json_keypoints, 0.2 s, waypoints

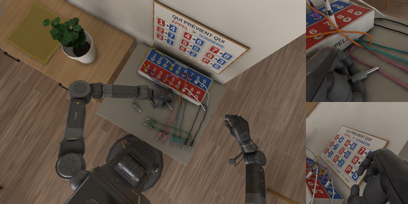R 611 -172 197, 33 72 -60, 25 55 80, 10, tips 17 29 106, 18 65 108, 6 43 74, -10 41 66, -21 39 60. L 514 94 -4, -16 -48 -86, -95 32 0, 4, tips 18 -32 106, 18 -60 108, 6 -43 74, -10 -40 66, -21 -39 60. Base. Camera 339 71 1050, 12 10 -99, 64 -77 0
{"right": {"points": [570.7, -259.5, 268.9, 607.1, -180.8, 184.5, 614.6, -164.1, 208.8], "thumb": [17.3, 28.6, 106.1], "index": [17.7, 64.9, 107.9], "middle": [5.8, 43.1, 74.1], "ring": [-10.0, 40.7, 65.6], "little": [-21.0, 39.3, 59.6]}, "left": {"points": [533.1, 150.8, 100.0, 502.5, 97.5, -3.8, 525.7, 89.6, -3.7], "thumb": [18.4, -32.3, 106.2], "index": [18.1, -60.0, 107.5], "middle": [6.3, -43.5, 74.4], "ring": [-9.6, -40.3, 65.6], "little": [-21.2, -39.2, 59.6]}, "base": [0.0, 0.0, 0.000]}

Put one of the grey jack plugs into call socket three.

{"right": {"points": [570.2, -259.5, 269.6, 606.7, -181.1, 185.0, 614.3, -164.2, 209.6], "thumb": [17.3, 28.6, 106.0], "index": [16.9, 64.8, 107.8], "middle": [5.7, 43.2, 74.3], "ring": [-10.0, 41.0, 65.3], "little": [-21.5, 39.4, 58.2]}, "left": {"points": [531.4, 150.5, 94.2, 502.6, 96.7, -9.6, 521.5, 90.4, -9.7], "thumb": [19.9, -50.1, 96.5], "index": [22.2, -42.4, 97.3], "middle": [6.3, -43.5, 71.4], "ring": [-9.6, -40.4, 63.2], "little": [-21.1, -39.2, 57.6]}, "base": [-0.7, 0.5, 0.000]}
